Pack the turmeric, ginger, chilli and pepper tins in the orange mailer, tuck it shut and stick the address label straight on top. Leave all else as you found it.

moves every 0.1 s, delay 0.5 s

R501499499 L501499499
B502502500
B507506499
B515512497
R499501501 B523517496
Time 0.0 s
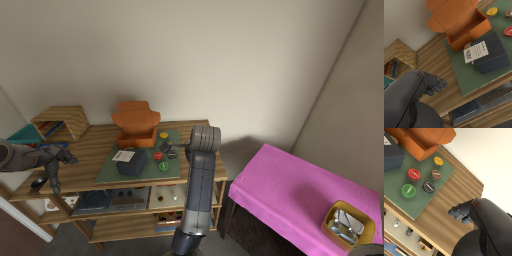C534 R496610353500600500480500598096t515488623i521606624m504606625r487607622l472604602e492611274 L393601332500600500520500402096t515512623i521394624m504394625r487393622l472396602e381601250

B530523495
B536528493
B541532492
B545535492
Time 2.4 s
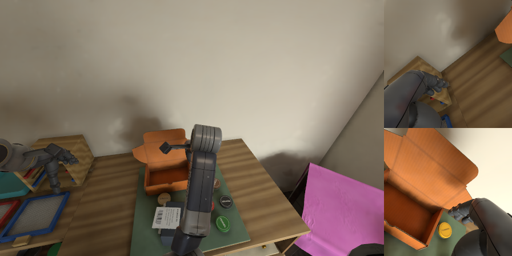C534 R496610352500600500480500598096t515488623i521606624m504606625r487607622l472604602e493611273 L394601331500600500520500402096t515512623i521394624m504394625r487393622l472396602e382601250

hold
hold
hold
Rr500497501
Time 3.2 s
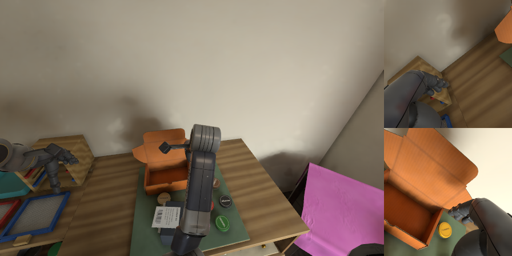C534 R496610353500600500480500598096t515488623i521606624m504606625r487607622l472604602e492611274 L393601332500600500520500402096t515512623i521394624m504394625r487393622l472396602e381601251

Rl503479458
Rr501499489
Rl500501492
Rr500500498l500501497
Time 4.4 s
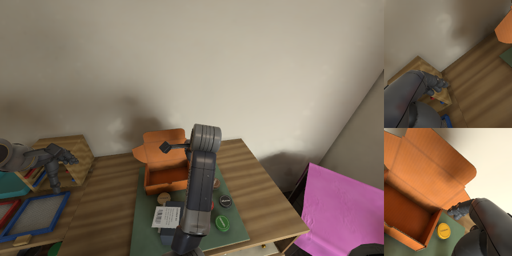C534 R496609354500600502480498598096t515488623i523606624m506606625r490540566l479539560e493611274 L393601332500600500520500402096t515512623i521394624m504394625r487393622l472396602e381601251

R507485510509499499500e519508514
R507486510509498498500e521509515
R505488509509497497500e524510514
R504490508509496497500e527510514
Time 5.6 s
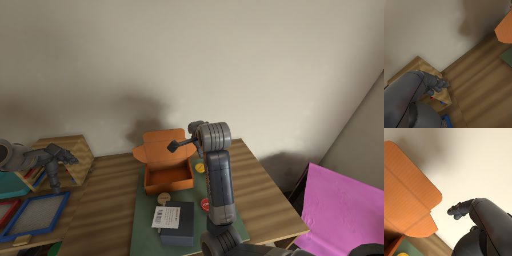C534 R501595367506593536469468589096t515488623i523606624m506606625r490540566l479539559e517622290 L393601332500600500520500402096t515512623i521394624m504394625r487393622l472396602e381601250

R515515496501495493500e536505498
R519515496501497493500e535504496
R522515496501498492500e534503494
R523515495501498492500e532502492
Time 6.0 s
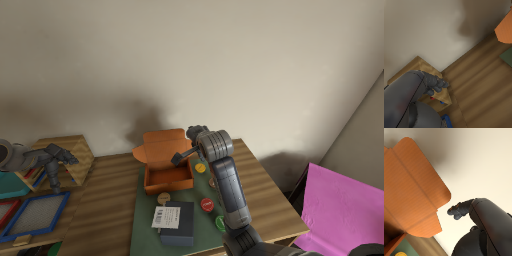C534 R501600366509591540458467584096t515488623i523606624m506606625r490540566l479539559e533627292 L393601332500600500520500402096t515512623i521394624m504394625r487393622l472396602e381601250

R523517494500498492500e531501490
R522518492499498492500e529500489
R521519490498498493500e527500487
R519520488497498494500e524500485
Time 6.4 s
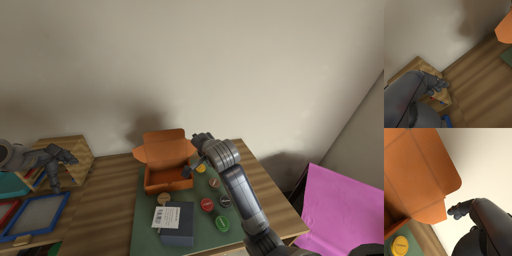C534 R508608364518589543448471580096t515488623i523606624m506606625r490540566l479539559e549629291 L393601332500600500520500402096t515512623i521394624m504394625r487393622l472396602e381601250

R518521487496498495500e522500484
R516520486495497496500e520500484
R514520485495498497500e518500484
R511519484496498497500e515500483
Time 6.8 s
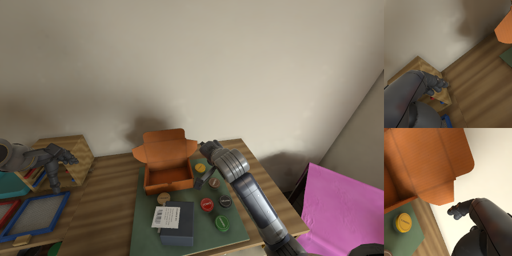C534 R518615362527586543442478579096t515488623i523606624m506606625r490540566l479539559e562630286 L393601332500600500520500402096t515512623i521394624m504394625r487393622l472396602e381601250

R510518484496498498500e513500483
R509517484495498499500e511499484
R507515485495498499500e509499486
R505513486496499500500e507499487
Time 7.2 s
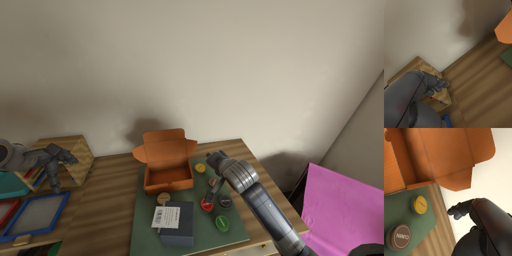C534 R525625356532586539438487577096t515488623i523606624m506606625r490540566l479539559e572630279 L393601332500600500520500402096t515512623i521394624m504394625r487393622l472396602e381601250

R504512486496499500500e506500488
R503510488496499500500e505500490
R502508489497499501500e504500491
R502507490498499501500e503500492
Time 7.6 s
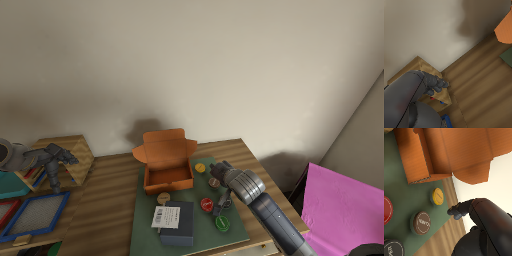C534 R529633349533588535435494576096t515488623i523606624m506606625r490540566l479539559e578631270 L393601332500600500520500402096t515512623i521394624m504394625r487393622l472396602e381601251

R501506492498499500500
R501504494
R501502496499500501500
hold
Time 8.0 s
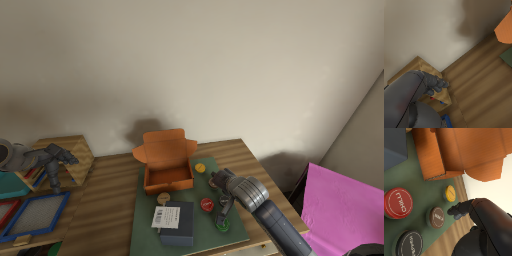C534 R531638344533590530434499575096t515488623i523606624m506606625r490540566l479539559e581631265 L393601332500600500520500402096t515512623i521394624m504394625r487393622l472396602e381601251

hold
hold
hold
hold
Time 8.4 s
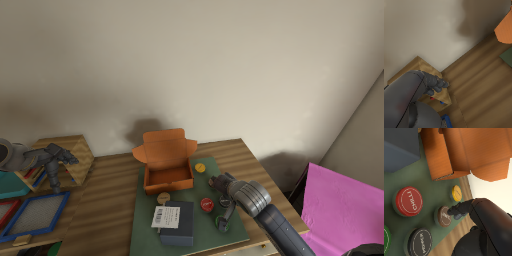C534 R531640341532590529433500574096t515488623i523606624m506606625r490540566l479539559e582631261 L393601332500600500520500402096t515512623i521394624m504394625r487393622l472396602e381601251

R502500498
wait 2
R500499499
hold
R501503499t500508501i500489501m500492500
R501510499t500512501i500485501m500488500
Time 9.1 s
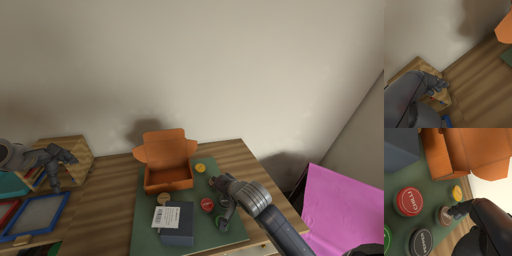C534 R531640340531591528433500575096t515488623i523606624m506606625r490540566l479539559e582631260 L393601332500600500520500402096t515512623i521394624m504394625r487393622l472396602e381601251

R501514499t500512501m500488500
R501515499t500505500m500495500
R500516499m501500500
R500516500t500507501i500497501m500497500r500500499
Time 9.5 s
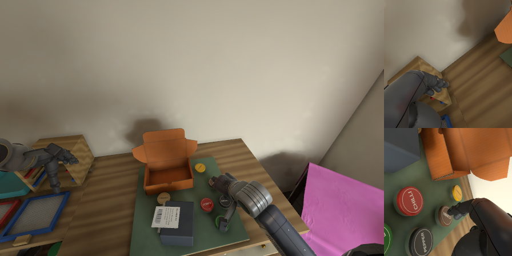C534 R531640340531591528433500575096t515488623i523606624m506606625r490540566l479539559e582631261 L393601332500600500520500402096t515512623i521394624m504394625r487393622l472396602e381601251

R501515500t500503500i501500500m500497500r499500500
R501515499t500506500i500497500r500500499
R501512499500500499500t500512500i500495500m500495500r500500497l501501498
Rt500498500i500502500m500499500r500501500l500501500
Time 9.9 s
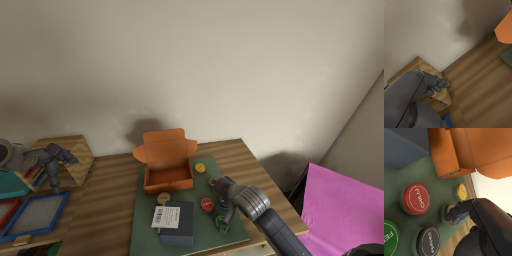C534 R531645340531591528433500575078t515500624i523591625m506594625r490540566l479539559e582631257 L393601332500600500520500402096t515512623i521394624m504394625r487393622l472396602e381601251

Rr500500501l500500501
Ri501504500m500502500
Ri501504500
Rt500508500i501493500m500491500
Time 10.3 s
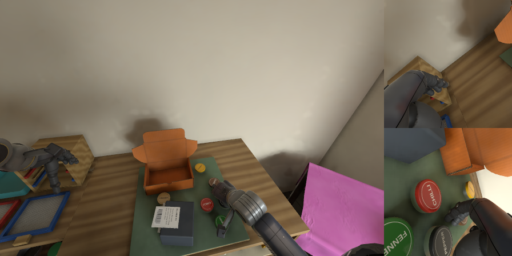C534 R531653341531591528433500575071t515505625i524589626m506591625r490540566l479539559e583631253 L393601332500600500520500402096t515512623i521394624m504394625r487393622l472396602e381601251

Rt500511500i501490500m500488500
Rt500510500i500490500m500488500
Rt500510500i500489500m500495500
Rt500498500i500489500m500499500
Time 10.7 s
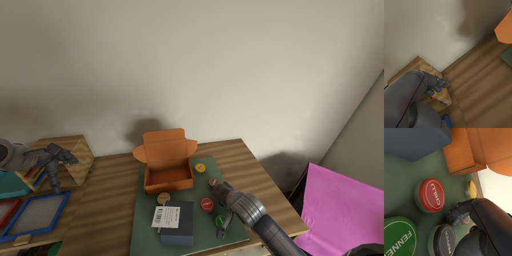C534 R531654341532590528433500575070t515504625i523588626m506590625r490540566l479539559e583631253 L393601332500600500520500402096t515512623i521394624m504394625r487393622l472396602e381601251

Rt500498500i500501500m500498500
Rt500504499i500502499m500494498r500500499l500500499
Rt500511498i500498499m500493498r500500497l501500497
Rt501514498i500495499m500493498
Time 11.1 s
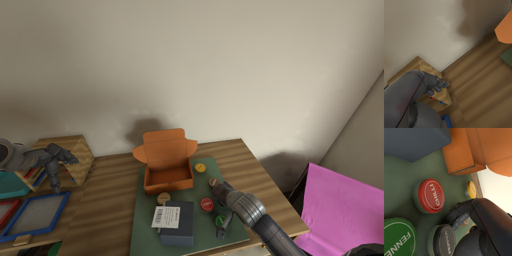C534 R531654341532590529433500575055t515512625i523586626m506580625r490540566l479539560e583631253 L393601332500600500520500402096t515512623i521394624m504394625r487393622l472396602e381601251

Rt500512499i500494500r500500497l501501497
R501493499499499500500t500513499i500492500m500489498r500500497l501501497
R499479500499498500500m500488498r500500497
R491470506500494500500t499514498m500488498r500500497l500500498 L501499499
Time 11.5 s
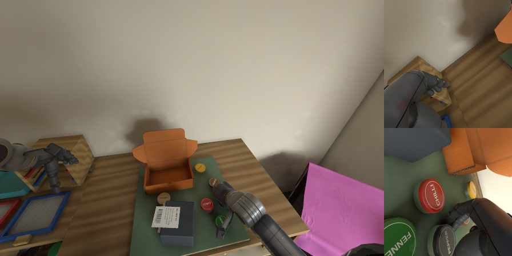C534 R531654341532590529433500575054t515511625i523582626m506579626r490540566l479539560e583631253 L393601332500600500520500402096t515512623i521394624m504394625r487393622l472396602e381601251

R478471515500488500500
R469474522500483499500i500497500r500501497l500500498e506485556
R465475525500480500500e510475561
R463477526501478501500
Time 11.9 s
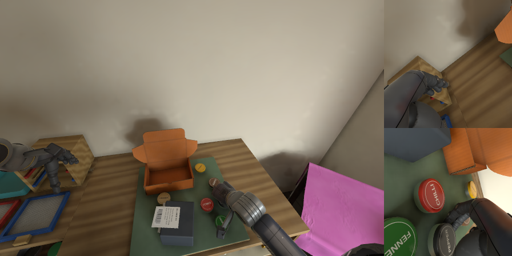C534 R531653341531591528433500574049t516515624i523580625m506579625r490540562l479540556e583631254 L393601332500600500520500402096t515512623i521394624m504394625r487393622l472396602e381601251

R462482527501477501500t500515498r499501499l500501499
R461488528500477500500
R460494528500477500500
R460498529501476501500r500501499l500501499
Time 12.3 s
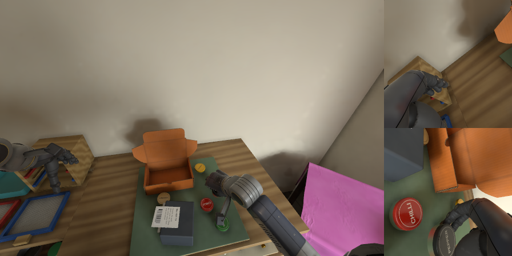C534 R523641347527591532422501562049t515514624i523579625m506578626r490540559l479540553e582628271 L393601332500600500520500402096t515512623i521394624m504394625r487393622l472396602e381601251

R460500531501476501500
R460501531500476501500
R460502531500476501500
R470501524501482501500
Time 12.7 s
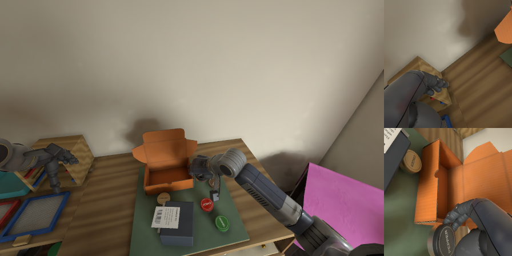C534 R505633359515591539405501532049t515514624i523579625m506578626r490541557l479541552e582616294 L393601332500600500520500402096t515512623i521394624m504394625r487393622l472396602e381601250

R487501510501492500500
R500501501501498500500
hold
hold
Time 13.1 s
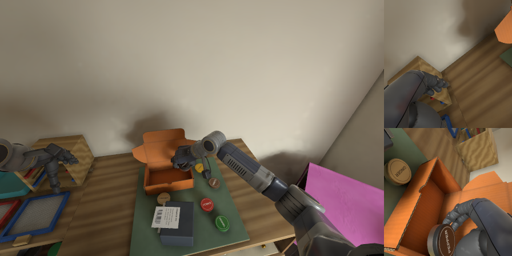C534 R486632373499591541400501496049t515514624i523579625m506578626r490542556l478542551e571605310 L393601332500600500520500402096t515512623i521394624m504394625r487393622l472396602e381601250

R502512500
R501525500
R501529499e499510494
R502527499e499509494
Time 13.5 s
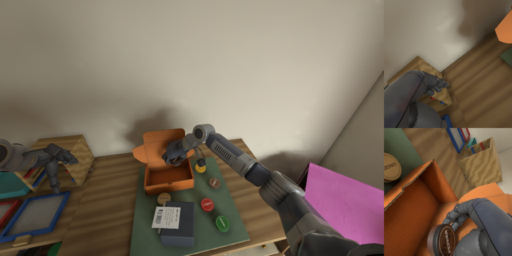C534 R477633379492591541402501479049t515514624i523579625m506578626r490542556l478542551e562600316 L393601332500600500520500402096t515512623i521394624m504394625r487393622l472396602e382601250

R502525499e497509494
R502524499e496509495
R501520499e497507496
R501515499
